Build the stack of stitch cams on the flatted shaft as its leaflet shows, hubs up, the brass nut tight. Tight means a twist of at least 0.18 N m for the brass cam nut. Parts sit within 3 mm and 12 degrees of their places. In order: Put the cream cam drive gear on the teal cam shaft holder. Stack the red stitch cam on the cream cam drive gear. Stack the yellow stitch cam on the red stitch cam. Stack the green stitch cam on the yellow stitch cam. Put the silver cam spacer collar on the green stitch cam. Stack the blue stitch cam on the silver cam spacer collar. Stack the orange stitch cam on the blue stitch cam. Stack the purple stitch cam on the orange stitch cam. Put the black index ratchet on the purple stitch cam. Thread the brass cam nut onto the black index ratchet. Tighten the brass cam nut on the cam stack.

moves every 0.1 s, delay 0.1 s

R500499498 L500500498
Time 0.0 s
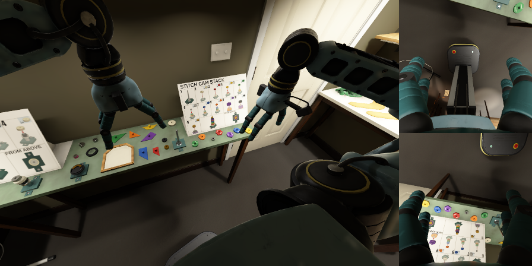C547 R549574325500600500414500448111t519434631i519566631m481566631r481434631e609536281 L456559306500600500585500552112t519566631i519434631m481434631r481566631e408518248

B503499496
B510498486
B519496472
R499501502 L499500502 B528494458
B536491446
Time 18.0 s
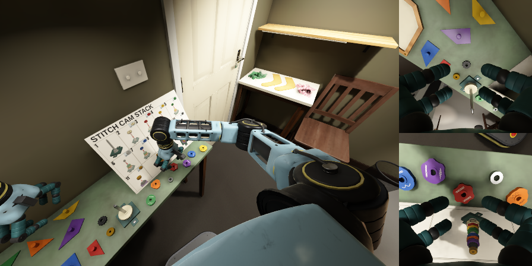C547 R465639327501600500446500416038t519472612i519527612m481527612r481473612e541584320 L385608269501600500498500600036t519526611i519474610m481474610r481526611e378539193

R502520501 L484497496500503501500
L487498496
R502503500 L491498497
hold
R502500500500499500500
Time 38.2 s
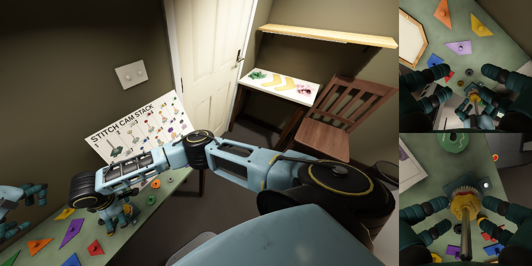C547 R428638277500600500539500408039t519472612i519528612m481528612r481472612e499577303 L379607268500600500502500600036t519526611i519474610m481474610r481526611e378539192

R501493500
R501482500
R502467500500497501500e498484507
R503452500500491500500
R512447506500485500500
R526453516500481500500
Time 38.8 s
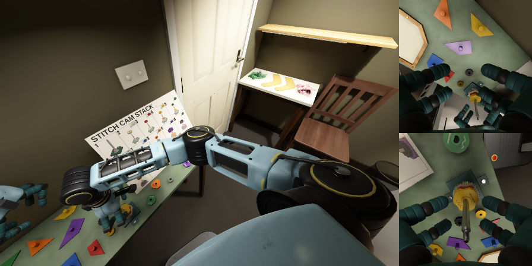C547 R428627277499600500544500410039t519472612i519528612m481528612r481472612e500571307 L379607268500600500502500600036t519526611i519474610m481474610r481526611e378539192

R541471526500479500500
R550492532500477499500
R547516530500477499500
R534540521500477499500
R520556512500478499500
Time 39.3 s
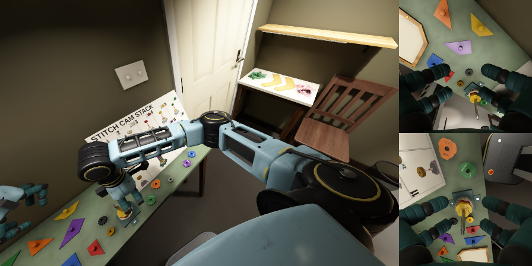C547 R443621287499600500569501427039t519472612i519528612m481528612r481472612e515570318 L379607268500600500502500600036t519526611i519474610m481474610r481526611e378539192

R510563504500479499500
R505559501500482499500
R503548500500488500500
R502533500
R502518500
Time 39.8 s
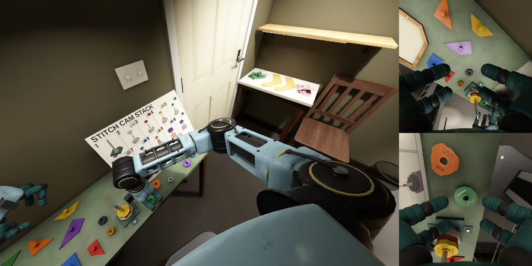C547 R447644289500600500585499447039t519472612i519528612m481528612r481472612e518579316 L379607268500600500502500600036t519526611i519474610m481474610r481526611e378539192

R501507500501499501500
hold
hold
R502499499500500500500
R502500500t500503497i500497497m500497497r500503497
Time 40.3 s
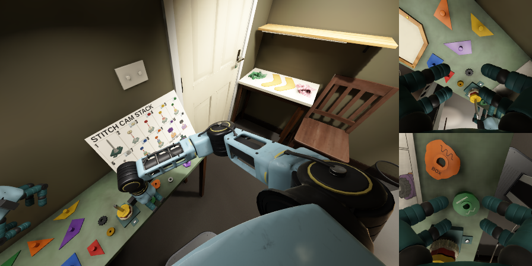C547 R447647290500600500586500448039t519472612i519528612m481528612r481472612e518579316 L379607268500600500502500600036t519526611i519474610m481474610r481526611e378539192

R502507500
R502514500
R502517500t500504499i500496499m500496499r500504499
R502514500t500504500i500495500m500495500r500505500
R501509500t500504500i500495500m500495500r500505500
Rt500505500i500495500m500495500r500505500
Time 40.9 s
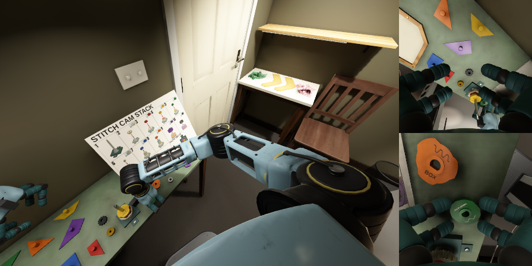C547 R447652290500600500586500448028t519478610i519522609m481522609r481478609e518581315 L379607268500600500502500600036t519526611i519474610m481474610r481526611e378539192

Rt500505500i500495500m500495500r500505500
Rt500503500i500499500m500497500r500500499
Rt500503497i500494496m500494496r500506496
Rt500507494i500488491m500488491r500512491 L501499500
Rt500510492i500483488m500484488r500517488
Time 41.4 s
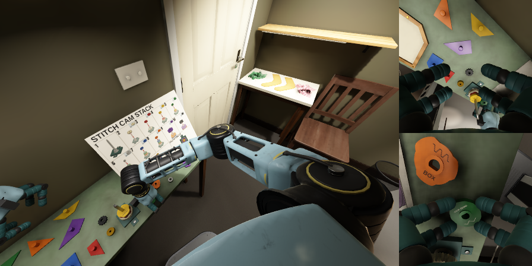C547 R447652290500600500586500448021t519481609i519519609m481519609r481481608e517582315 L379607268500600500502500600036t519526611i519474610m481474610r481526611e378539192

Ri500485490m500485490r500515490
hold
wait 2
R501492499t500508495
R501483499500501500500
R501476500500506500500
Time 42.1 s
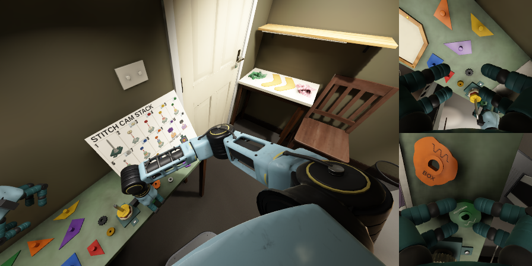C547 R447651290500600500585500448019t519482607i519517607m481517608r481482607e518581315 L379607268500600500502500600036t519526611i519474610m481474610r481526611e378539192

R501473500500512500500e500489506
R501472500500521500500
R501472499500529500500
R501471500500536500500
R502471500500540500500
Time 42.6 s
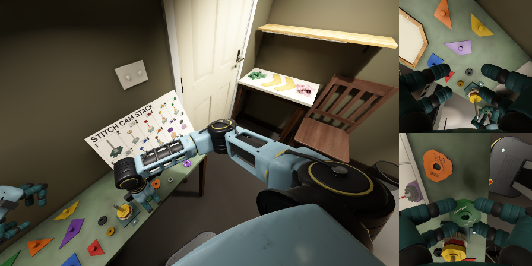C547 R447639290500600500566500425019t519482607i519517607m481517608r481482607e518577317 L379607268500600500502500600036t519526611i519474610m481474610r481526611e378539192

R502470500500542500500
R501469499499543500500
R501469499499543500500
R500469499499543500500
R499470498500543499500
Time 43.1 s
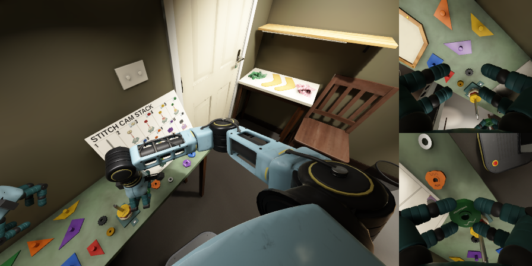C547 R447627290499600500510500401019t519482607i519517607m481517608r481482607e518576318 L379607268500600500502500600036t519526611i519474610m481474610r481526611e378539192

R497470497500543499500
R493473494500543500500e486493496
R489477491500543500500e483485497
R483484488500543500500e479486493
R479491486500543500500e476492488
